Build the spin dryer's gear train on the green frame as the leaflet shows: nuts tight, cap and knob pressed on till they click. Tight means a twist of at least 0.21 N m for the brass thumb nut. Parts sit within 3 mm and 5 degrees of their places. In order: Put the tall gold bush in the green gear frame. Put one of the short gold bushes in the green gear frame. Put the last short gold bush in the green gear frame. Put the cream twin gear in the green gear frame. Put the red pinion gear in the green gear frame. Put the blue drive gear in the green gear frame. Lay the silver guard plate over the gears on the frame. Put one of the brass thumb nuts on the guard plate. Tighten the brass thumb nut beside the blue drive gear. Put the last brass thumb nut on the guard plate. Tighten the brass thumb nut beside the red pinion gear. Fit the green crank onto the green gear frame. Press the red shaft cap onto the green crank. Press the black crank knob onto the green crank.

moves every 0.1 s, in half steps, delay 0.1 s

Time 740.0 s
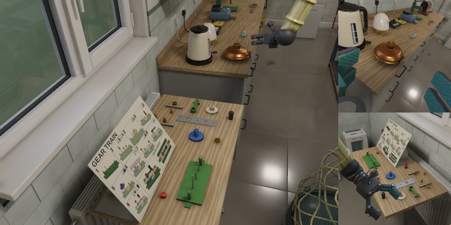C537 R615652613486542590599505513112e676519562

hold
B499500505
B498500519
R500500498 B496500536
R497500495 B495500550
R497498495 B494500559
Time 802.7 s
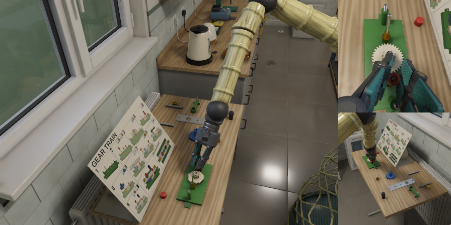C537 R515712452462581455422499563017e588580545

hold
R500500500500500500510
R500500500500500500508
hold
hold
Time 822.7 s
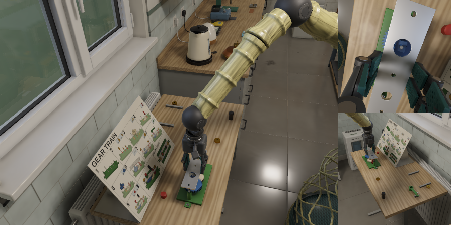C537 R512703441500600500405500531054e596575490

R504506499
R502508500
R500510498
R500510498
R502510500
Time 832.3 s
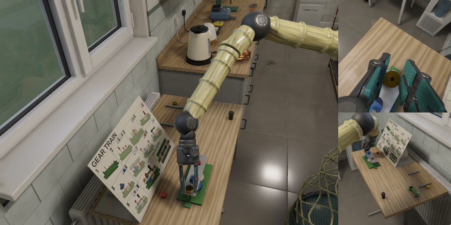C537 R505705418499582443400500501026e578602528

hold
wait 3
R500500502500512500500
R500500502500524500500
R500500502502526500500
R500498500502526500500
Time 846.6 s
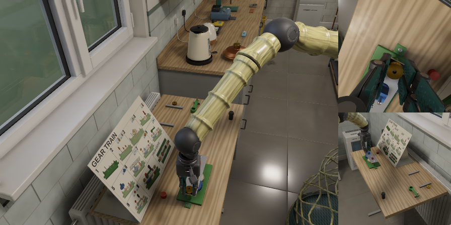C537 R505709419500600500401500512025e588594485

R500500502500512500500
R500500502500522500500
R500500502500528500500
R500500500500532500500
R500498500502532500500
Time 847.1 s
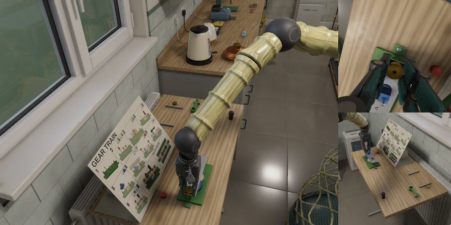C537 R505709419500600499404500528025e589594483

R500498500502530500500
R500498502500520500500
hold
hold
R500498500502510500500
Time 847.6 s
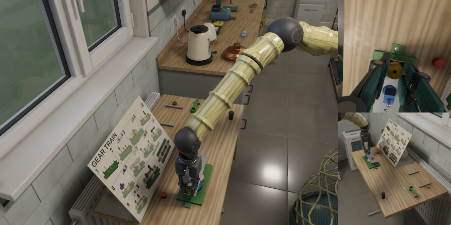C537 R505709419500600500409500541024e590593482

R500498500502516500500
Re500500500
R500498500500504502500
hold
hold
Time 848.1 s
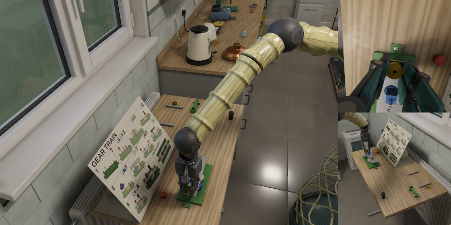C537 R505709419500600500412500547024e590593481

R500500502500508500500
R500500502500516500500
hold
hold
R500500500500502500510
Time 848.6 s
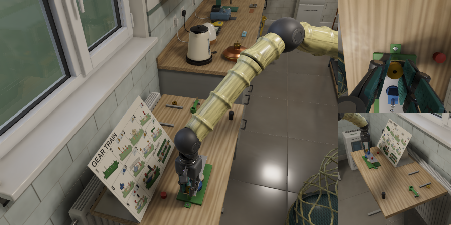C537 R505709419500600500415500553024e590593481

hold
hold
hold
hold
hold
R500474500498502502500
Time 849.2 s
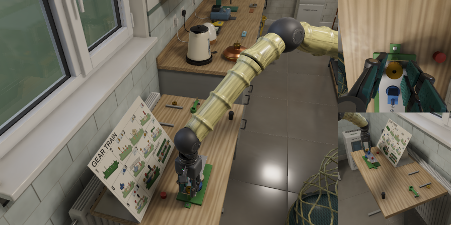C537 R505709419500600500416500553035e590593481

R501450504497502503521
R500444529493500506500
R498454556491500506500e505442562
R496474585491500504500e500448582
R497494601491500504500e497456591
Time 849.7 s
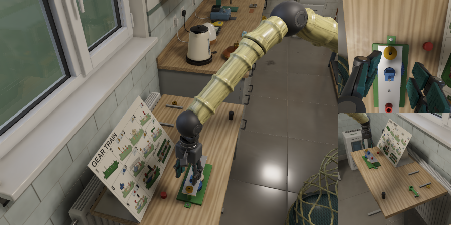C537 R504697431495600494416500554056e593579493

R498502603489500506500e496464593
R498504605489500506500e498470595
R497502607491500506500e501476596
R497502607491500506500
R496504605491500504500
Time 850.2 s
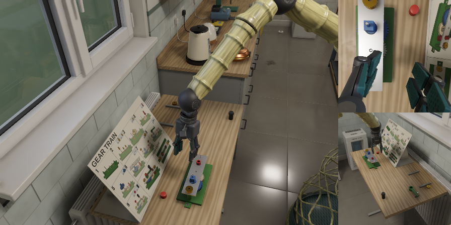C537 R503698460489598484416500554056e592571519

R497502607491500506500
R496502605491500506500e507496605
R496500603491500506500e508502611
R495502608491500506500
R494502606491500506500
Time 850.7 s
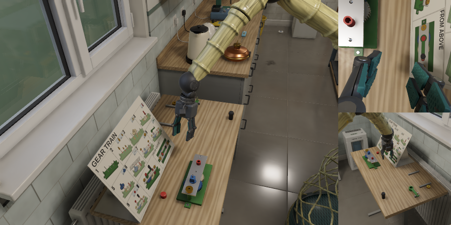C537 R501699490483595475416499554056e595569548

R494500604491500506500
R494498604491500506500e522522610
R492498606489500505500
R492500606489500505500
R492498602491500506500
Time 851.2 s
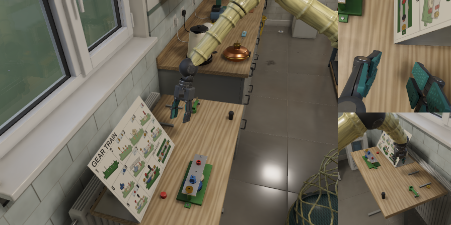C537 R499699519478591466416500554056e601576578

R491494600492500508500e535534595
R490494603491500506500e537542594
R489496609491500506500e538546590
R488496605491500506500e539546584
R490496603491500506500
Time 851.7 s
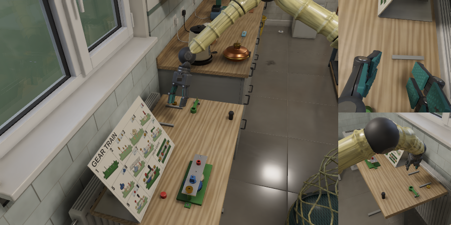C537 R496697549473587458416500554056e611587603

R490496603489500506500
R489504601489500506500
R490528594493500506500
R490548578497502503500e510560535
R495552552498502502500
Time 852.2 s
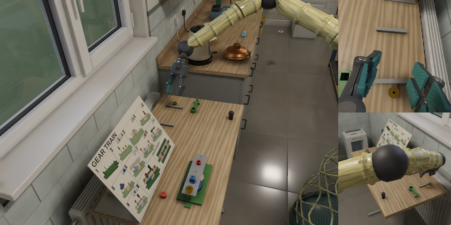C537 R493703575469582451416500554056e617602618

R498544529
R500522510
R500506500
hold
hold
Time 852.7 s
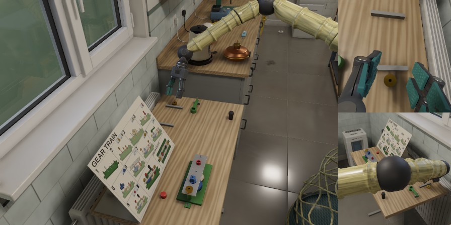C537 R492709579468581451416500554056e617607620

hold
hold
hold
R499498496
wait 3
R500516500500498500486
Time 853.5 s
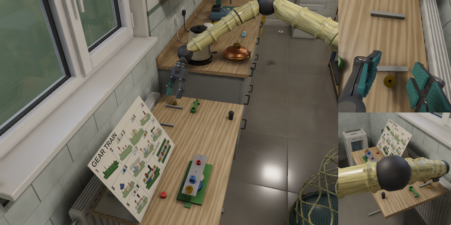C537 R492709579468581451416500554056e617607619

R498536502500496500500
R498546502
R500542500
R502530498
R502518498
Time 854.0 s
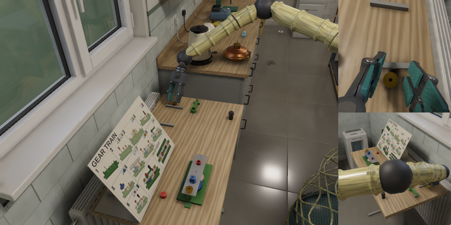C537 R492719579469581451415500553042e614613619

R502508500
hold
hold
R500498498500500500475
hold
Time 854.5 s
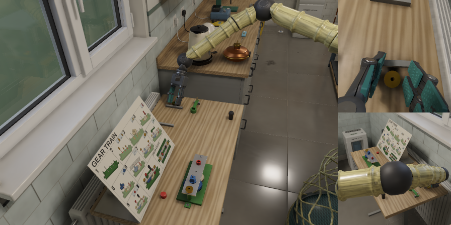C537 R492721580469581451415500553041e614614619

hold
hold
hold
hold
R502476498500498500500e505492503
R503452493500494500500e509480504
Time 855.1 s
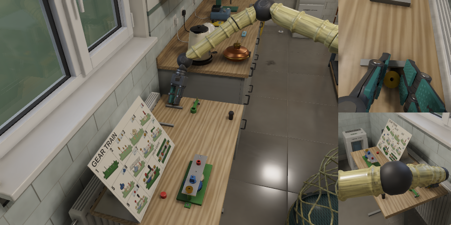C537 R492719579469581450415500552027e614613619

R509444465500490500500e505470497
R514452433500488500500e497466488
R519472410502488500500e492466481
R521484399500488500500e487476480
R522492395500486498500e482482475
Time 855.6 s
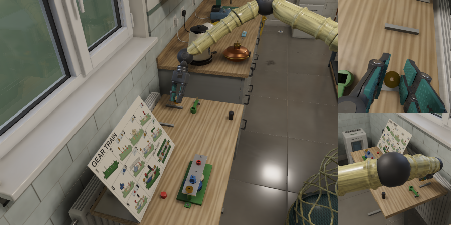C537 R496709561475581448410499543027e614605616

R524490392500486498500
R524490392500488500500
R524490394500486500500
R522490395498486500500e476486466
R522492395498486500500e476490466
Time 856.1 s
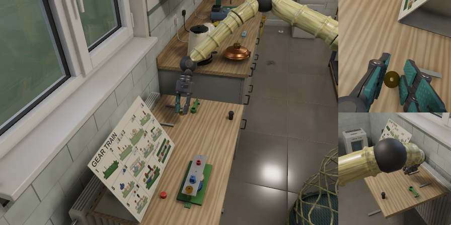C537 R502707535481582445405500532027e609599608

R524492394500486500500e475488462
R524490394500488500500
R524490394500488500500
R524492394500486500500
R524492394498486500500e471494451
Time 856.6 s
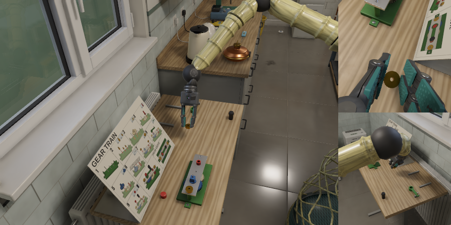C537 R510705502489582443402500519027e600594593

R522492395498488500500e474496455
R522492397500488500500e472494447
R524492394500486500500e471492441
R524492394500486500500e473494440
R522492403500488500500e475496442
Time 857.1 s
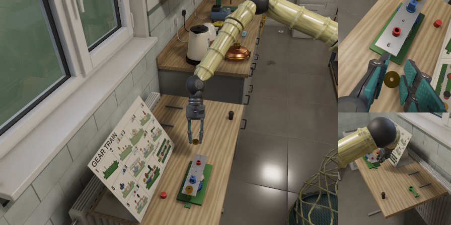C537 R516703473496582442400500506027e592592577

R518494422498492500500
R513494446498494500500
R508496472
hold
hold
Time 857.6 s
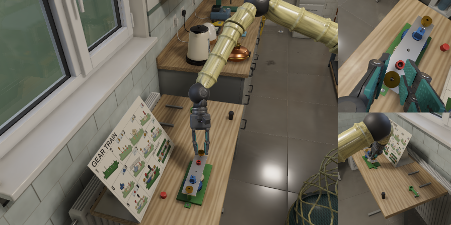C537 R520702460499581442400500501027e589591569

hold
hold
hold
R500500500
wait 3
R500502500
R500506500
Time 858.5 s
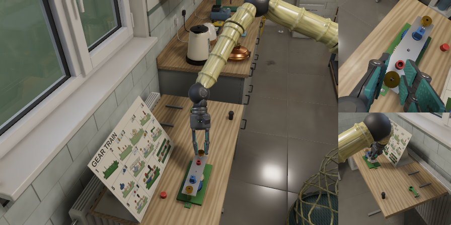C537 R519702461499581442400500501027e589591569

R500510500
R500512500
R500510500
R500510500
R502510500
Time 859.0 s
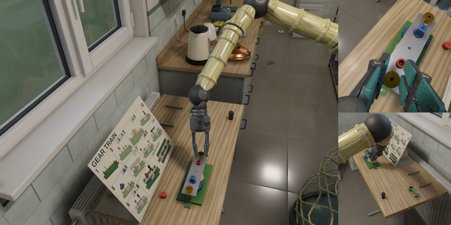C537 R519705461499581442400500501027e588593569

R502510500
R502512500
R500500500
R502500500
hold
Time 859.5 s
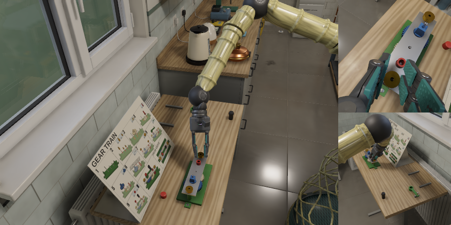C537 R519706461499581442400499501027e588593569

hold
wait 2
R502498500500510498500
R502498500500522498500
R502498500502528500500
R502498500502528500500
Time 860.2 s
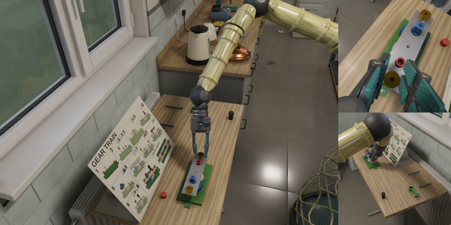C537 R519706461492581442401500512027e589588566

R502498500502526498500
R502498502502524498510
R502498502502516498509
R500498500
hold
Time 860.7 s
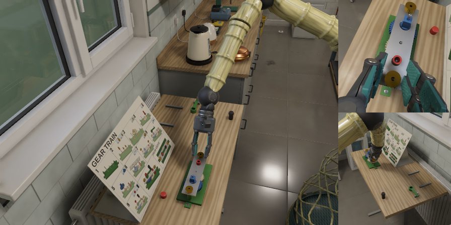C537 R519705461482581445405500531036e591581560

R500502498502500500500
R501502494513500495500
R500502490525500491500
R497502488531500491500e502454389
R496504491533500491500e506462386
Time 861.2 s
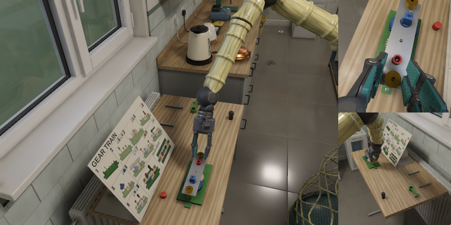C537 R519706460486588455405501532036e591573544

R497504495530500489500e507470384
R496504493530500489500
R496504491533500491500
R496506493532500489500e508500394
R496506493532500489500e506510405
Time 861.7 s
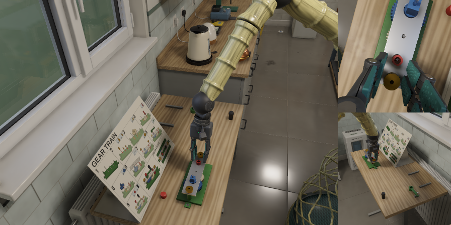C537 R518708458495598483405500531036e594569514

R499506494531500491500
R507504492520500496500
R513500495
R515498521
R520498543
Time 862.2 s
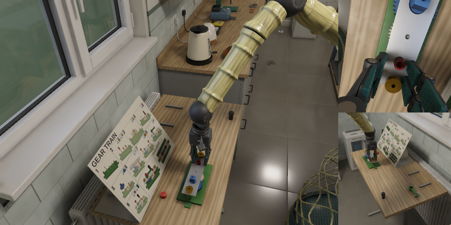C537 R519709457499600500405499531037e596569503

R523498548
R518498545
R503498532e496498528
R485498516
R477500487
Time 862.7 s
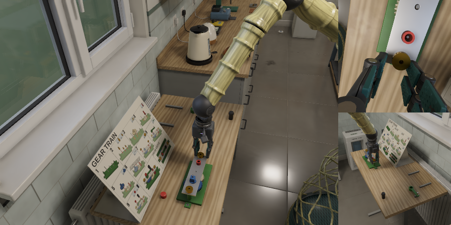C537 R521708467499600500405499532036e596567509

R481502459
R479500449
R483498450500500500500
R499500467
R517500486
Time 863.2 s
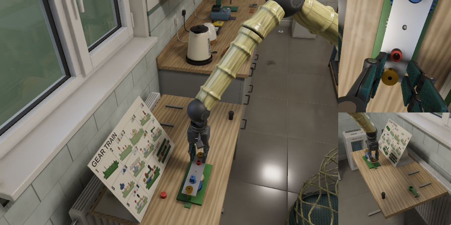C537 R517709457501600500405501531036e594572502

R525498513
R522498536e506480529
R523498550
R521496549
R503496532
